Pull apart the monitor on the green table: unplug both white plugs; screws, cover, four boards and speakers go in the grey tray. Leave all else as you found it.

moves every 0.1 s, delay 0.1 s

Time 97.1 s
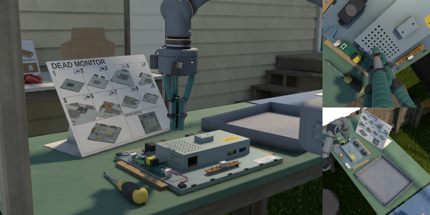C511 R515563501498600504577499564008e568460481

R555502525504495500500e542490501
R554502525504495500500
R555502526504496500500
R554503526504496500500
R554503526503496501500
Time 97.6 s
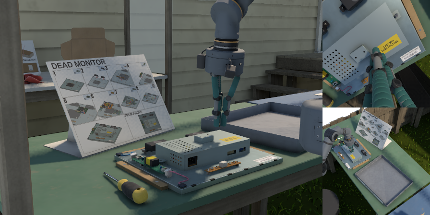C511 R545564516496599512571495570007e590455482

R554502525504496501500
R555502525504496500500
R555502526504496500500
R553503526504496500500e533499503
R554503526504496501500
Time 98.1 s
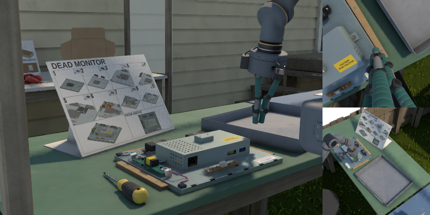C511 R574565530492598518565491575007e609452484

R553503524504496501500
R549505523504496501500
R534513516503497500500e515503514
R518518509e504505516
R506514504e499506510
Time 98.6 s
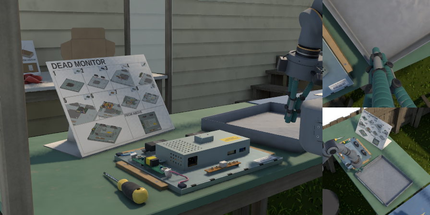C511 R598570541489597523561488579007e621453490

Re499502503
hold
hold
hold
hold
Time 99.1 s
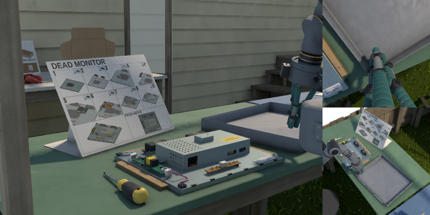C511 R599572542490597524560487579007e621454491

R499500500
R499500500
hold
hold
R500512499
R500523498
